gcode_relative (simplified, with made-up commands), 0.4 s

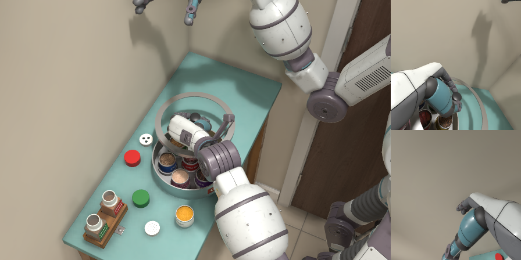R 655 -46 468, 18 98 -9, 98 -19 -12, 119, tips 21 -14 152, 30 130 154, 6 130 155. L 565 -8 135, 7 -79 -61, -100 -9 0, 12, tips 21 -36 153, 23 -80 155, 9 -56 78. Camera 261 769 1248, 21 -54 -81, -93 -36 0

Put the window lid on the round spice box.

T2 G91 G1 X-13.7 Y68.0 Z-8.6 A0.0 B0.0 C0.0 S0.0
